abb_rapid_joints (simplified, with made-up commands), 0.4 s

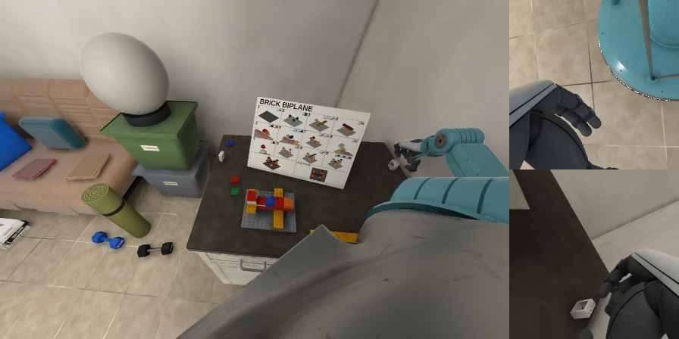R joints -43 44 66 88 50 -58 -12, 145 -771 1019, -17 -23 -96, 82 -57 0, 27, tips 16 17 107, 16 76 108, 6 43 74. L joints -16 5 -3 27 0 -15 3, -75 280 553, -69 6 -72, -73 -3 69, 52, tips 15 -13 124, 21 -80 125, 4 -80 125. Torso joints 440. Base. Head -34 49. Camera 95 -44 1494, 54 -37 -75, -57 -82 0
T_ROB_R: MoveAbsJ [-43.3,43.6,65.5,87.8,49.8,-58.1,-12.1], v10, fine, tool0;
T_ROB_R: g_MoveTo 27.3;
T_ROB_R: Set_thumb [16.2,17.3,106.8];
T_ROB_R: Set_index [16.1,75.8,107.9];
T_ROB_R: Set_middle [6.0,43.3,73.8];
T_ROB_L: MoveAbsJ [-15.9,4.6,-2.7,27.4,-0.1,-15.3,2.9], v10, fine, tool0;
T_ROB_L: g_MoveTo 51.9;
T_ROB_L: Set_thumb [15.4,-13.4,124.0];
T_ROB_L: Set_index [21.1,-80.0,125.1];
T_ROB_L: Set_middle [4.2,-80.5,124.8];
Set_torso [439.8];
Set_base [0.0,0.0,0.0];
Set_head [-34.5,48.6];

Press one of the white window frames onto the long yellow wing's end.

T_ROB_R: MoveAbsJ [-29.1,57.3,50.8,56.1,53.0,-44.4,-22.6], v400, fine, tool0;
T_ROB_R: g_MoveTo 27.6;
T_ROB_R: Set_thumb [16.2,17.0,106.9];
T_ROB_R: Set_index [16.2,75.7,108.0];
T_ROB_R: Set_middle [6.0,43.2,73.7];
T_ROB_L: Set_thumb [14.8,-13.2,123.7];
T_ROB_L: Set_index [21.1,-80.2,125.1];
T_ROB_L: Set_middle [4.3,-80.6,124.8];
Set_base [0.0,-0.2,0.0];
